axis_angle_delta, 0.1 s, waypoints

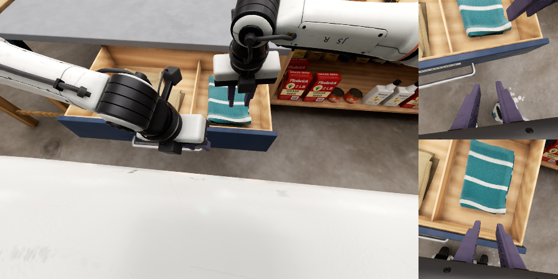R 467 -45 894, 21 -5 -98, 10 -99 7, 32. L 330 52 868, 24 -28 -93, -9 -96 27, 32. Base. Head 6 63. Camera 131 6 1296, 46 4 -89, 10 -100 0

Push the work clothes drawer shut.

right position: 0.2 0.1 -0.1; rotation: 0.76 -0.33 -0.56 0.2
left position: 0.1 0.0 -0.1; rotation: -0.76 -0.25 0.60 0.8
base: -0.4 0.0 0.0
head: 0.0 -0.6
